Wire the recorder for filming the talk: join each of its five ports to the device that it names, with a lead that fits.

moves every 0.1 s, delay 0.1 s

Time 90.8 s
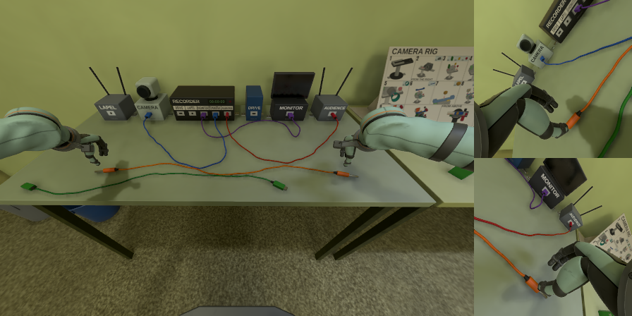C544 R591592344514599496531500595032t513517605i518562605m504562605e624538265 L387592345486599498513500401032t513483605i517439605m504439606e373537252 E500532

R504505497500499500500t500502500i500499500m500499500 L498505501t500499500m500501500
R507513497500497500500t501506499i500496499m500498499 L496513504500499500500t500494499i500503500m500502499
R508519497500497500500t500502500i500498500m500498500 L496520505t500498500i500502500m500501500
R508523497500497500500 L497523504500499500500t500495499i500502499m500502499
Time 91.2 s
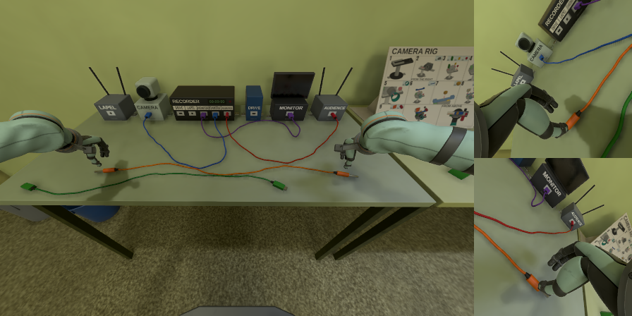C544 R592595344514599496529500596030t513519605i518560605m504561605e624539264 L386595346486599498513500401030t513482604i517439605m504439605e373539253 E500532

R505522498 L498522502t500502500i501500500m500501500
R501519499t500499500 L500519500i500499500m499500500
R500514499 L500514499i500499501m500499501
R500510498 L500510498
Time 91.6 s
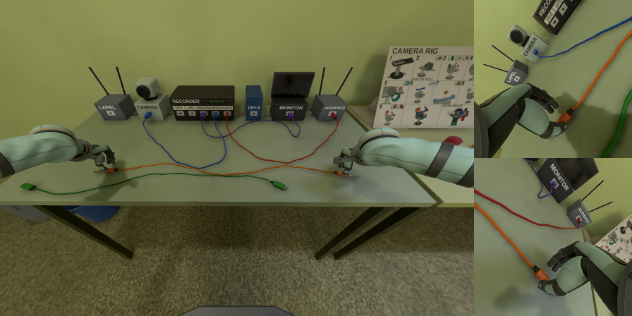C544 R594606343514599496526500596028t513519605i518560605m504560605e625544264 L385606347486599498514500401028t513481604i518440605m503440605e373544256 E500532

L501504499
R500500499
hold
hold
Rt500503500i500497500m500497500 L499498499t500498501i500504500m500504500
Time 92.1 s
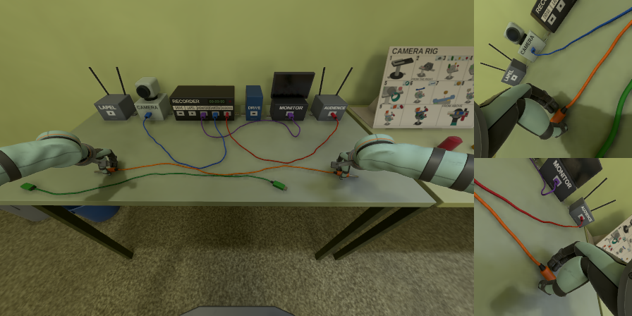C544 R594609343514599496526500596028t513519604i518560605m504560605e625545264 L385609347486599498514500401029t513481604i518440606m504440606e373544256 E500532

Rt500505500i500495500m500495500 Lt500496501i500506500m500506500
Ri500495500m500495500 Lt500495500m500506499
R500499500t500505500i500495500m500495500 Lt500494500i500506500m500506500
Rt500504500i500495500m500495500 L500499498t500494500i500506500m500506500
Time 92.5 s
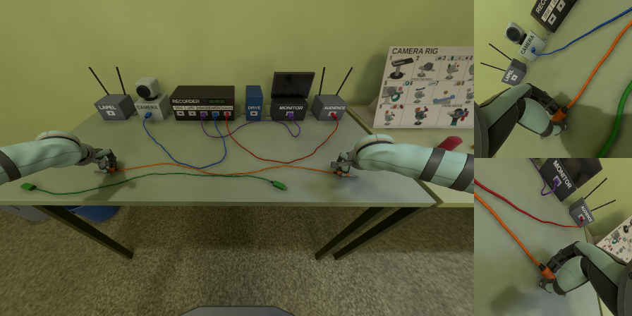C544 R594609343514599496526500596020t513523605i518556605m504556605e625545264 L385609347486599498514500401021t513479605i518445606m504445606e373544256 E500532

R501500499t500504500i500495500m500495500 Li500506500m500505500
Rt500504500i500494500m500495500 L500499499t500495500i500507500m500506500
Rt500503499i500497499m500499499 Lt500495499i500504499m500502499
Rt501511496i500494497m500497498 Lt501487496i500507497m500503498
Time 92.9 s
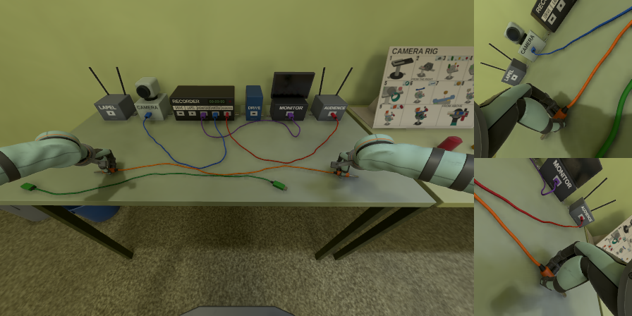C544 R594609344514599496526500596013t513525605i518551606m504551606e625545264 L385609347486599498514500401013t513475605i518450606m504450606e373544256 E500532

Rt502518493i499490495m500495497 Lt502480492i499511494m500505496
R500499499t502519493i499489496 Lt502480492i499512495m500506497
Rm500494498 Lt502479492i499514495m500507497
Lt502480493
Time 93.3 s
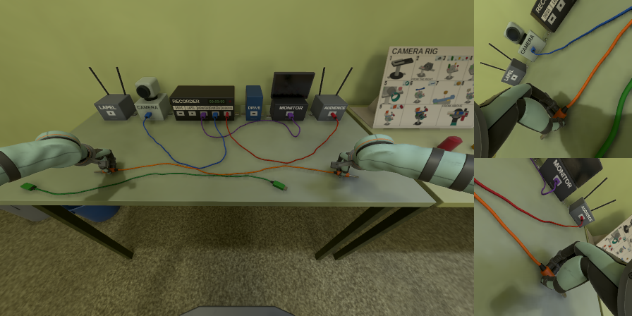C544 R594609344514599496526500596011t513527604i518551605m503551605e625545264 L385609347486599498514500401010t513473604i518450605m503450605e373544256 E500532

Ri500488496
R500497499 L501497499
R499487499500499500500 L502489499
R496476499500497501500 L503478499500502500500
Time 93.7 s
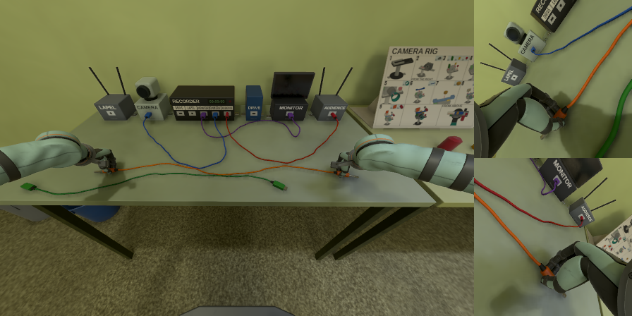C544 R594609344514599496526500596011t513527604i518550605m503551605e625545264 L385609347486599498514500401010t513473605i518451606m503450605e373544256 E500532

R490468499501491501500 L509468498500507500500
R485466499501486500500 L516465497500512500500
R483475499500483500500 L519474498500516500500
R482487500499482500500 L519486499500517500500
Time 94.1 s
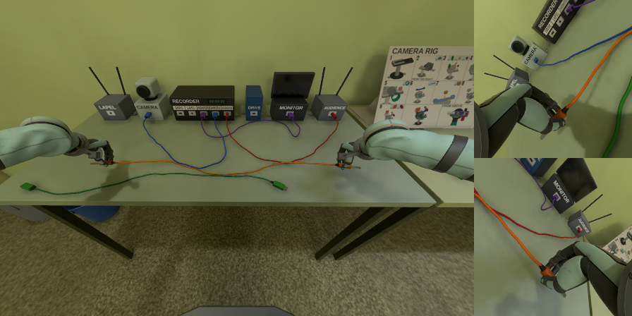C544 R590597344514599499514499599011t513527604i519550605m503551605e626540262 L389597347486599499504500400010t513473605i518451606m503450605e373540254 E500532

R482493500500481500500 L519492499500518500500
R482495500500481501500 L520494498500518500500
R482495499500482501500 L520495497500517500500
R483496499500482500500 L519495498500517499500
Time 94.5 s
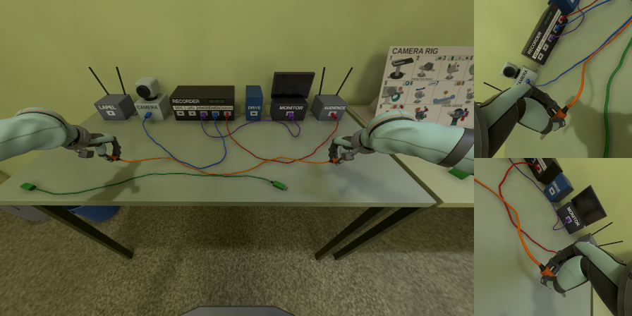C544 R582593344514599502485500599011t513527604i519550605m503551605e626539262 L397593346486599503477500403010t513473605i518451606m503450605e373539253 E500532

R483496499500481500500 L518496498500518499500
R483497499500481501500e497499505 L519497498500518500500
R483497500500481501500e496501507 L519497498500517500500
R483497500500481500500e496504508 L519497498500517499500
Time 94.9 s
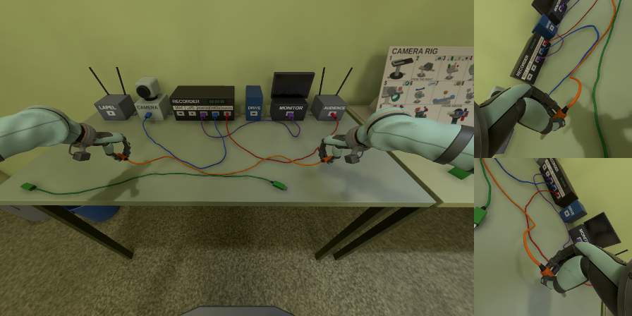C544 R573592344512599506454500589011t513527604i519550605m503551605e624540264 L407592346487599507448500414010t513473605i518451606m503450605e374541256 E500532

R483498499500482500500 L519498498500518500500
R483497500501482500500 L519497498500518500500e504503509
R483498499500481500500 L519497498500517499500
R483498499500481501500 L519498498500517500500
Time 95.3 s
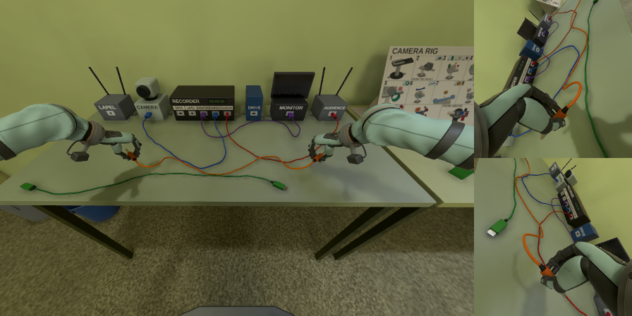C544 R566591345511599509433500574011t513527604i519550605m503551605e623541266 L414591346490599510429500429010t513473605i518451606m503450605e375542258 E500532

R483497499500481501500 L518498498501518500500
R484498499500482500500 L518498498500518500500
R483498499500482500500 L519498498500517500500
R483498499500481500500 L519498498500517500500
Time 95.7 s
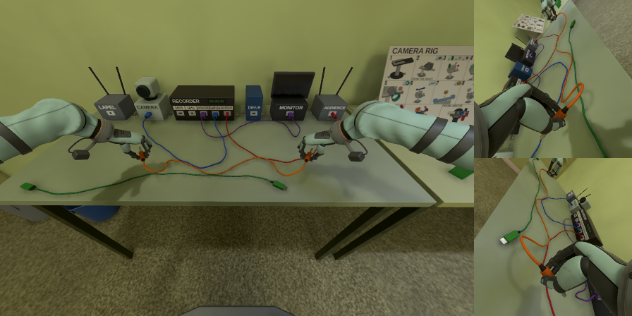C544 R558591345507599512415500552011t513527604i519550605m503551605e620544271 L423591345493599512413500451010t513473605i518451606m503450605e377544263 E500532

R483498500500481500500 L518498498500518500500
R483499500500482500500 L518498498500518500500
R483498499500482501500 L519498498500517500500
R484498499501482501500 L518498498500516500500
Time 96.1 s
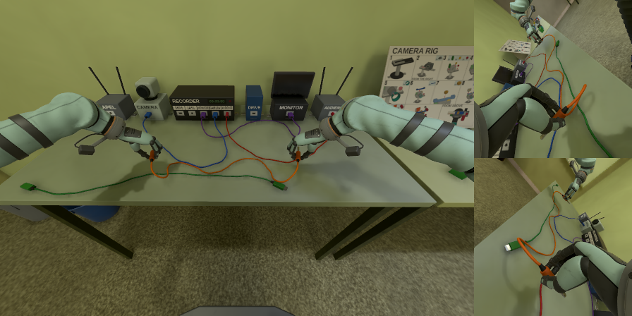C544 R550591345504599513403500525011t513527604i519550605m503551605e615548277 L431590345497599514403500477010t513473605i518451606m503450605e381548269 E500532

R487499499501485500500 L515498498500514499500
R490498499500488500500 L512498499500511500500
R494498499
R498498499500498500500 L502499498500501500500t502479492i499514494m501506498
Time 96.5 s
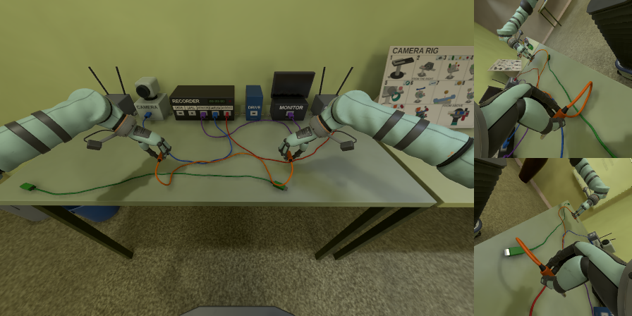C544 R544590345500599514400500502011t513527604i519550605m503551605e610551282 L438590345500599514400500498010t513473605i518451606m503450605e385550275 E500532

hold
hold
hold
hold
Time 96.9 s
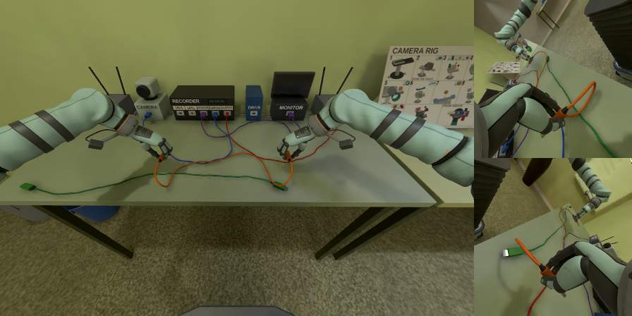C544 R543590345500599514400500500011t513527604i519550605m503551605e609551283 L438590345500599514400500499010t512473605i519451605m504450606e385550275 E500532

hold
L500498499 B500501500
B503505500
B508511500
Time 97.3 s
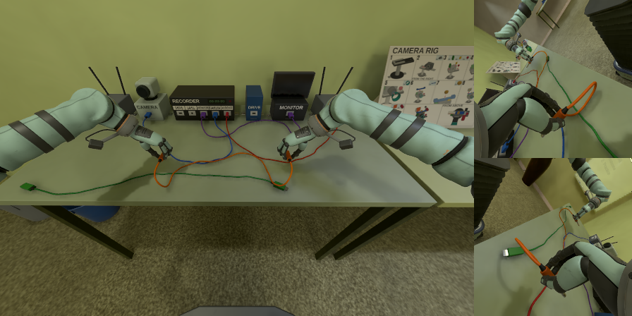C544 R543590345500599513400500500011t513527604i519550605m503551605e609551283 L438590345500599514400500499010t512473605i519451605m504450606e385550275 E500532

B513518500
B517525500
B521532500
B525537500
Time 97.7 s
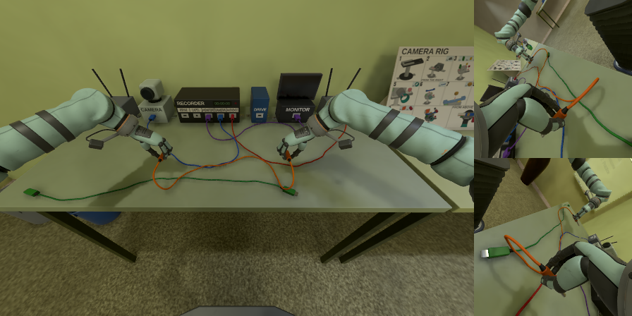C544 R543591345499599513400500500011t513527604i519550605m503551605e608551283 L438590345500599514400500499010t512473605i519451605m504450606e385550275 E500532

Lt504479492 B528542500
B531547500
R499499499 B534551500
B536553500
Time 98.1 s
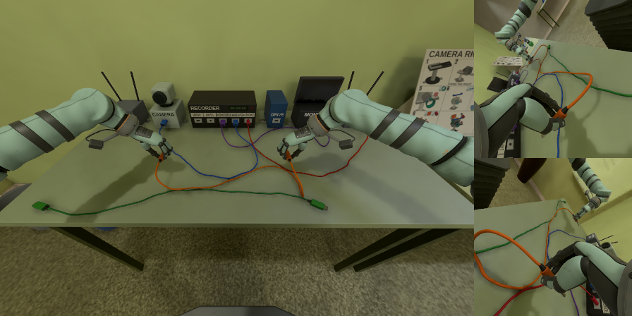C544 R543590345499599514400500500011t513527604i519550605m503551605e612551281 L438590345500599514400500499010t513473605i519451605m504450606e388550274 E500532

B537555500
Rt501517494i498488495m501494497 B538556501
B538557501
B538556500
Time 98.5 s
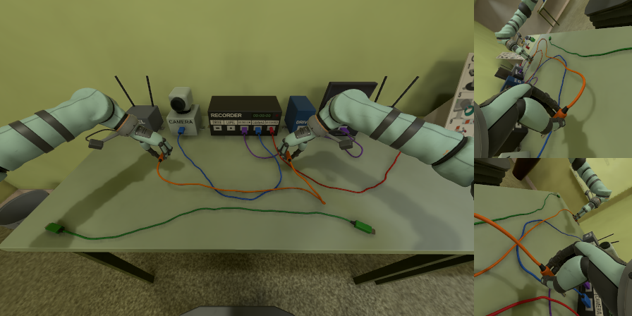C544 R543591345500599513400500500011t513527604i518550605m504551605e613551281 L438590345500599514400500499010t513473605i519451606m504450606e388550273 E500532

B537555500
B535552500
B533548500
B530545500
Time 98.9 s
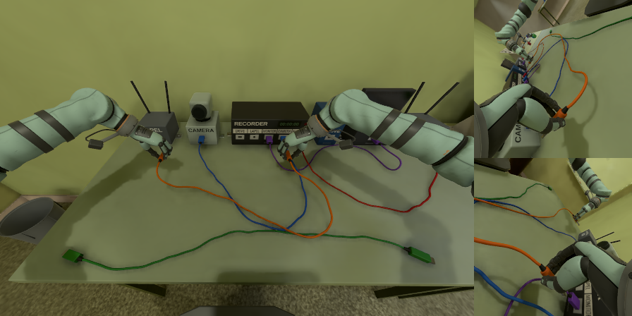C544 R544590345500599513400500500011t513527604i517550605m504550605e613551280 L439591345500599514400500499010t513473605i519451606m504450606e389550273 E500532

B527540500
B523534500
B519529500
B515522500
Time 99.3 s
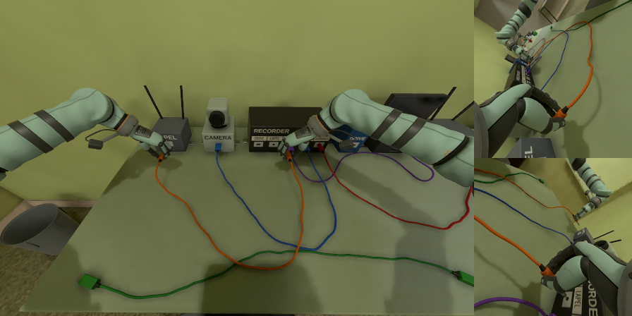C544 R544590345500599513400500500011t513527604i517550605m504550605e612551281 L439591345500599514400500499010t513473605i519451606m504450606e388550273 E500532

B510515500
B505508500
hold
hold
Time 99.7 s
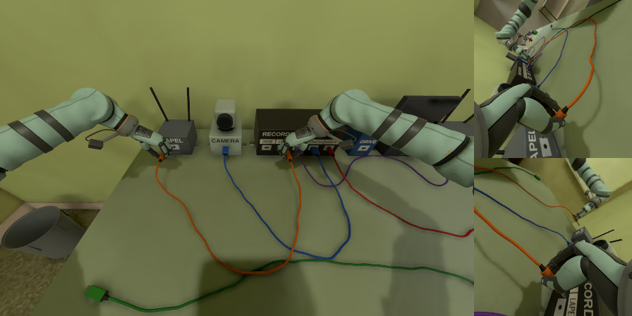C544 R544590345500599513400500500011t513527604i517550605m504550605e611551282 L439590344500599514400500499010t513473605i519451606m504450606e386550274 E500532

hold
hold
Lt504479492i498514494
hold
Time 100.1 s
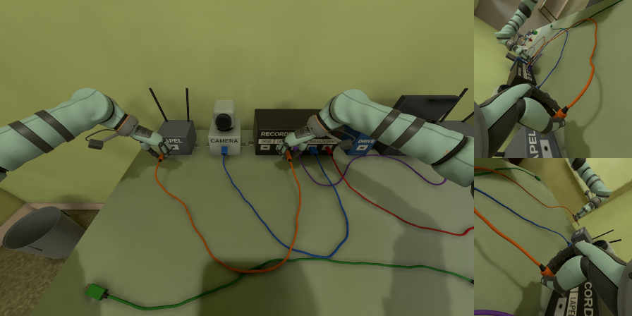C544 R543591345500599513400500500011t513527604i517550605m504550605e609551283 L438590345500599514400500499010t513473605i519451606m504450606e385550275 E500532

hold
hold
hold
hold
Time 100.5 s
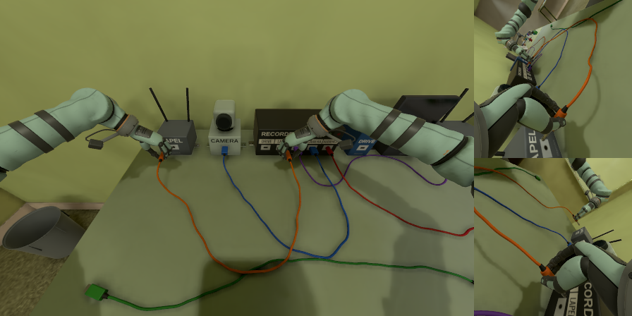C544 R543590345500599514400500500011t513527604i517550605m504550605e609551283 L438590345500599514400500499010t514473605i517451605m504451605e385550275 E500532

R500506503 L501506504500502500500
R500514508500501500500 L502514508500503500500
R500518511 L502518511500503500500
R500518511501501500500 L501517512
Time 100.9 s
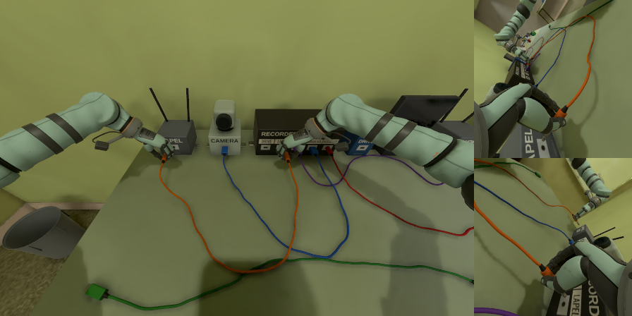C544 R544595348500599513400500501011t513527604i517550605m504550605e608553284 L439595348501599514400500502010t514473605i517451605m504451605e387552277 E500532

R500511510 L501511512501501501500
R500503509 L501503510
R500500504 L501499504
R500499500
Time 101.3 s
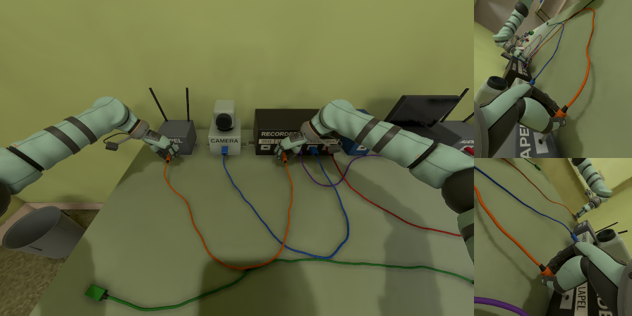C544 R543600352500599514400500501011t513527604i517550605m504550605e605556286 L439599353500599514400500504010t514473605i517451605m504451605e392556281 E500532

hold
L500498499
R500498499
R500498500 L500498501500502499500t501479492m500505498
R500498502 L500498502500503499500
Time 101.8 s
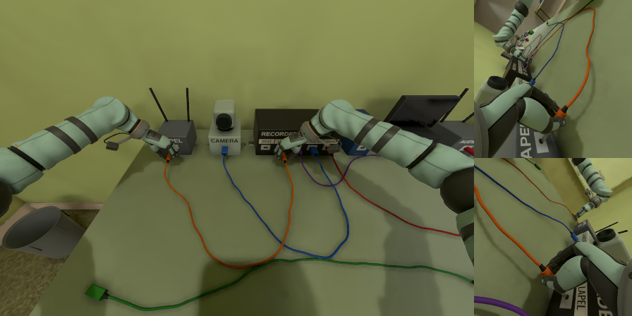C544 R543600353500599514400500501011t513527604i517550605m504550605e605557286 L439600353500599514400499504010t514473605i517451605m504451605e392556282 E500532

R500498503 L500498503
R500498503 L500498504
R500498504 L501498504
R500498504 L501499504
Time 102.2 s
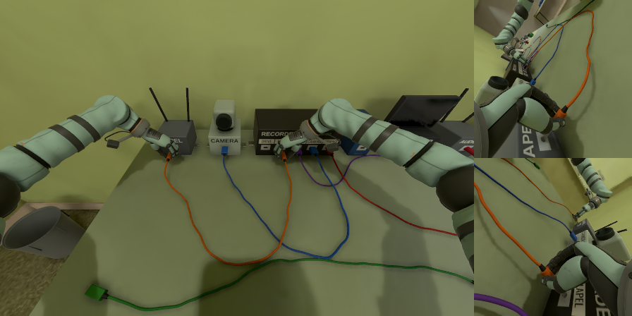C544 R543600354500599514400500501011t513527604i517550605m504550605e603557287 L439599355501599514400500507010t514473605i517451606m504451605e394556283 E500532

R501498504 L500499504
R501499504 L500498504
R500499504 L501498504
R500498505 L501498505
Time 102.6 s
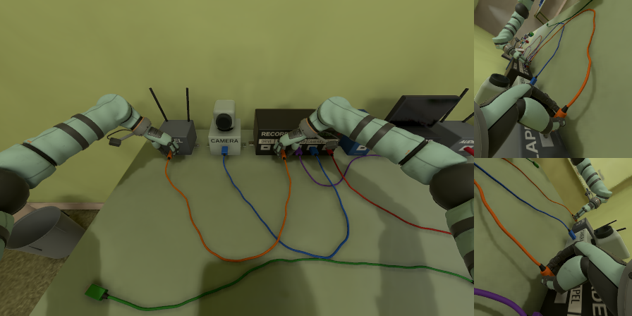C544 R543600357500599514400500501011t513527604i517550605m504550605e601557289 L439600357501599514400500507010t514473605i517451606m504451605e396557285 E500532

R501499506 L500499506
R501500507 L501500506
R501499506 L501499506
R500498498 L500498498t499479492
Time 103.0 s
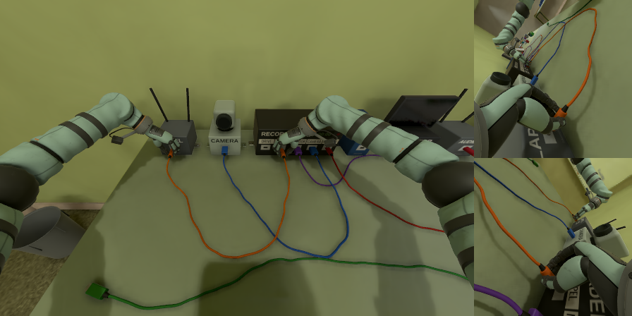C544 R543600359500599514400500501011t514527604i517550605m504550605e599557291 L439600360501599514400500507010t515473605i517450606m504451605e399557288 E500532

R501499497
hold
hold
hold
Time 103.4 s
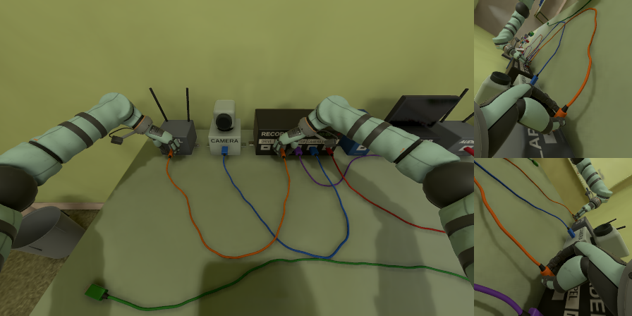C544 R543600358500599514400500501011t513527604i517550605m504550605e600557290 L439600359501599514400500506010t514473605i517450606m504451605e398557287 E500532

hold
Rt501511497i500493498m500497499 Lt499487496i500509497m500503499
Rt500502500i500499500m500499500 Lt500498500i500502500m500501500
Rt500499500i500501500m500501500 Lt500501500i500499500m500499500
Rt500499500i500501500m500501500 Lt500501500i500499500m500498500
Rt500498500i500502500m500502500 Lt500501499i500498499m500498499
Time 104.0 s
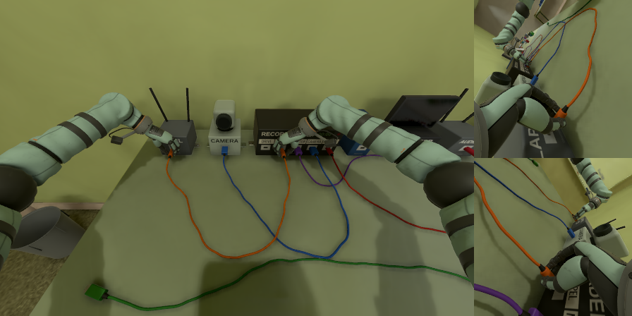C544 R543600358500599514400500501014t513525605i517551605m504552605e600557290 L439599359501599514400500506013t514475605i517449606m504450606e398557287 E500532

Rt500498500i500502500m500503500 Lt500502500i500497500m500497500
Rt500495500i500506500m500506500 Lt499506500i500493500m500492500
Rt500496500 Lt499506500i500494500m500493500
Rm499503500 Lt499503500
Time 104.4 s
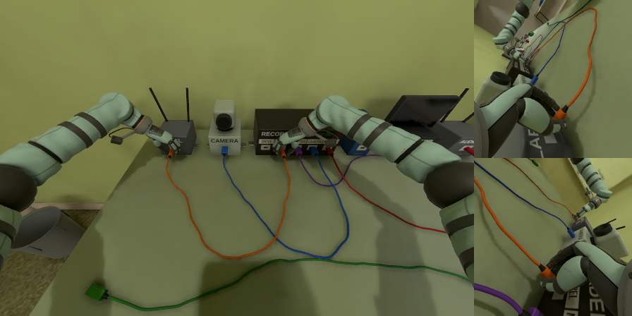C544 R544600358500599514400500501021t513522605i517555605m504556605e600557289 L439599359501599514400500506021t514478605i517444606m504445605e398557286 E500532

Rt500499500m499501500
Lt499499500
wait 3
R500498498500502500500 L500499497500498500500
R500499495500506500500 L500499495500493500500
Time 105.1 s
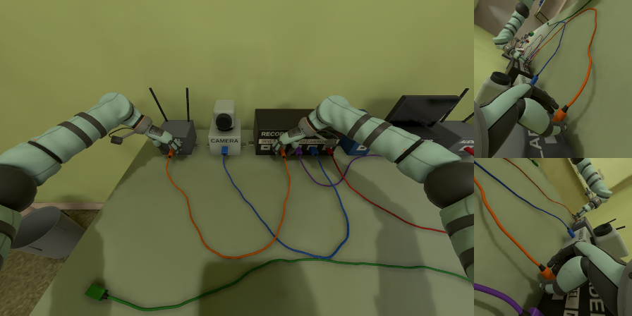C544 R544600358500599514400500501025t513520605i517558605m503558605e600557289 L439599359501599514400500506026t513480605i517442606m504442605e398557286 E500532

R501499493500509500500 L499499493500489500500
R502499492500510500500 L498499491500487500500
R501500492500510500500 L499499492500486500500
R501499493500510500500 L499500493500487500500
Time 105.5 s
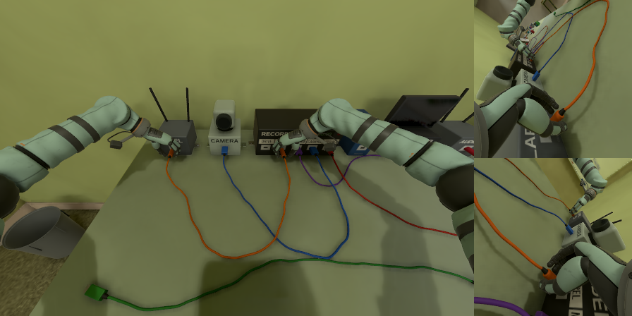C544 R544600356502599514401500515025t513520605i517558605m503558605e605556286 L438600356498599514401500489026t513480605i517442606m504442605e391556281 E500532

R501499495500508500500 L499499494500490500500
R500499497500504500500 L500499496500495500500
hold
hold
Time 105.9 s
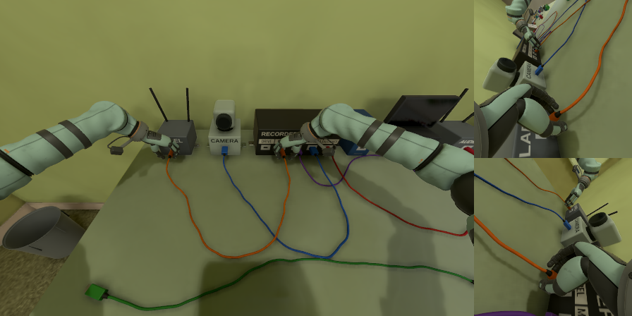C544 R544600355504599514403500525025t513520605i517558605m503558605e607555285 L438600355496599514403500477026t513480605i517442606m504442605e389555278 E500532

hold
Rt500506500i500495500m500496500 Lt500494500i500505500m500504500
Ri500494500m500495500 Li500506500m500505500
Rt500506500i500494500m500495500 Lt500494500i500506500m500505500
Rt500505500i500494500m500501500 Lt500494500i500506500m500499500
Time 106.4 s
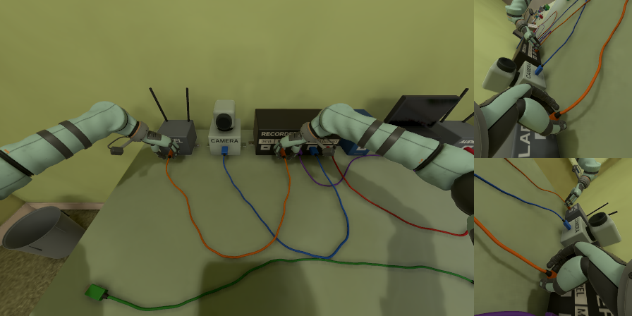C544 R544600354503599514403500525019t513524605i517555606m503556606e607555285 L438600355497599514403500477019t513476605i517445606m504444605e389555278 E500532

Rt500505500 Lt500496499i500502499m500501499
Rt500503499i500497499m500497499 Lt501491497i500505498m500503499
Rt501510496i500493497m500492498 Lt502484494i500510496m500509498
Rt502516494i500489496m500490498 Lt502483493i500511496m500509497
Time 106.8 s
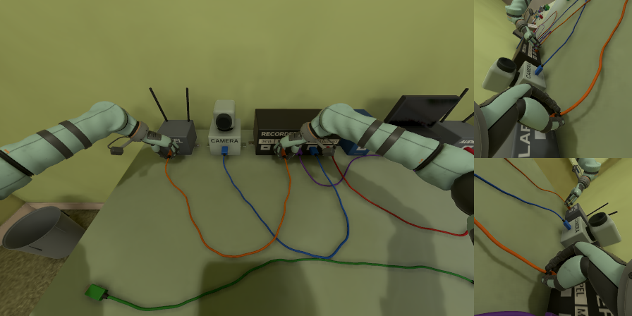C544 R544600355504599514403500525011t513529605i517549605m503556606e607555285 L438600355497599514403500477010t513470604i517450605m504445605e389555278 E500532

Rt501514495i500491497
Rt502515494i499492497m501491497 Lm500508497
Rt502516493i499492496
Ri499491496
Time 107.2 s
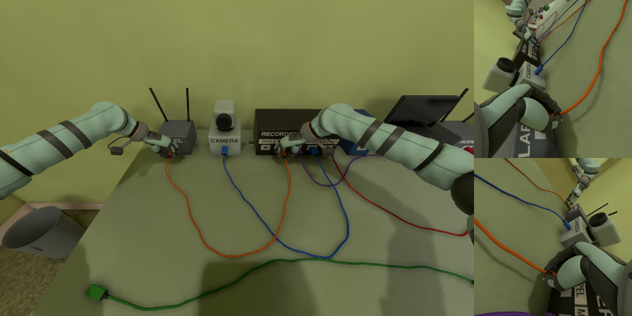C544 R544600354503599514403500524006t513531604i518546604m503554606e607555285 L438600355497599514403500477006t513468603i518453604m503446605e389555278 E500532

Rt502516494 L500498500
L500498502
L500498504
L499499506
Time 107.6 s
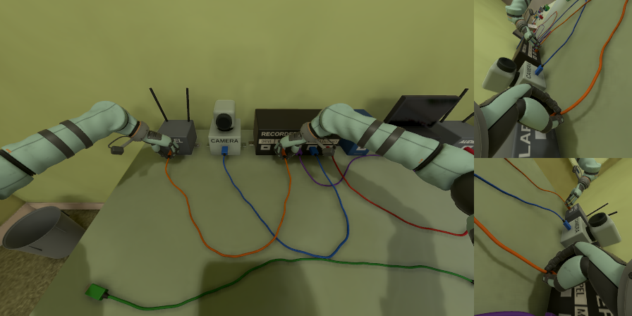C544 R544600355503599514403500524006t512531604i518546604m504554606e607555285 L438600356497599513403500477006t514468603i518453604m503446605e389556280 E500532

L499499507500499500500
L500498508
L499499509
Rt502514495i499492497 L499499508
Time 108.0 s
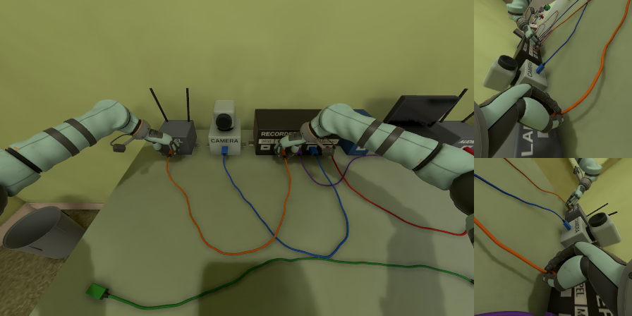C544 R544600355503599514403500524006t512531604i518546604m504554606e606556285 L438600358497599513403500477006t515469603i518453604m504446605e391556281 E500532

L499498507
L499498507
L499499507
Rt502513495i500493497 L499499506
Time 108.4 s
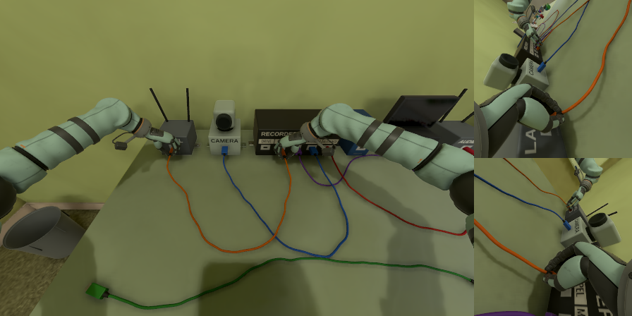C544 R544600355503599514403500525006t512531604i517546604m504554606e606556286 L438600360497599513403500477007t516469604i519453604m504446605e393556283 E500532

hold
hold
R500500502
R500500504
R500499506
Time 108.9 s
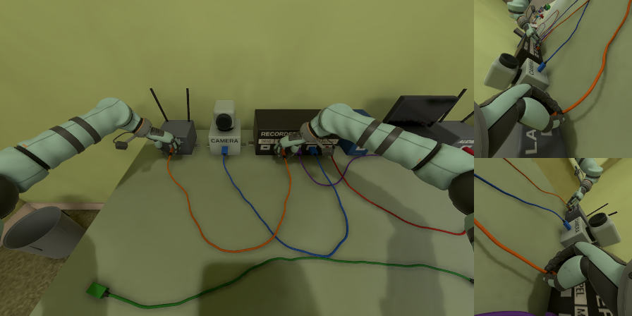C544 R544600356503599514403500524006t513531604i518546604m504554606e606556287 L438600361497599513403500477007t517469604i519453604m504446605e393557284 E500532

R500499508
R501500509
R501500510
R501499511
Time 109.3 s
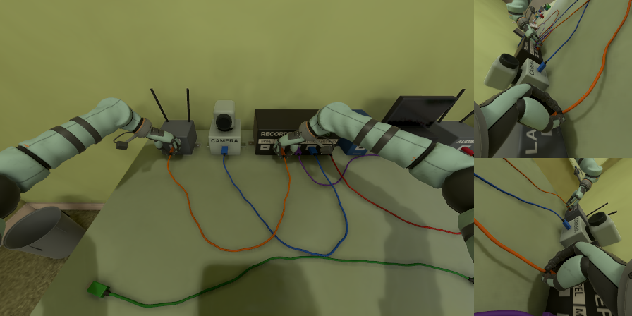C543 R544600358503599513403500524007t515530604i518546604m504553606e604556288 L438600361497599513403500477007t517469604i519453604m504446605e394557285 E500532

R501499510t500515494i499492497
R502499509
R502500509
hold
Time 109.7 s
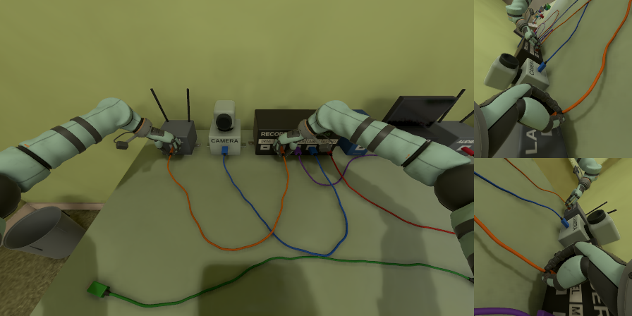C543 R544600361503599513403500524007t515531604i519546605m504554606e602557290 L438600361497599513403500477007t517469604i519453604m504446605e394557285 E500532

R501499506
hold
hold
R501499500t499514495i498492497 L499499500
R500498496t498508497i499497498m499496498 L500499496t498491496i499503498m500504498
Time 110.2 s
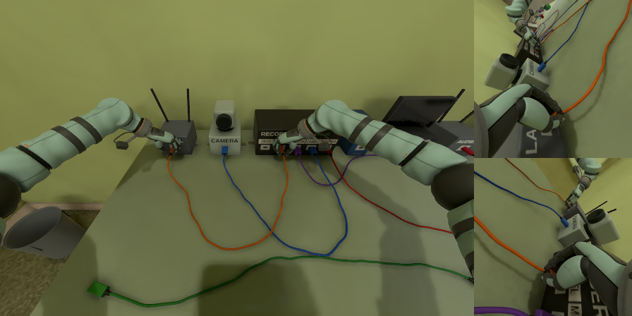C543 R544600361503599513403500524007t516530604i519546605m505553606e602557290 L438600361497599513403500477007t517469604i519453604m504446605e394557285 E500532

R500498496t498496500i499507500m499503499 L500499497t497504500i499493501m500498499
Rt498487501i500515501m499508500 Lt498513501i500486502m500493500
Rt498486501i500516501m500508500 Lt497514501i500485502m500493500
R500496497i500511501m500506500 L500497497t498512501i500489501m500494501
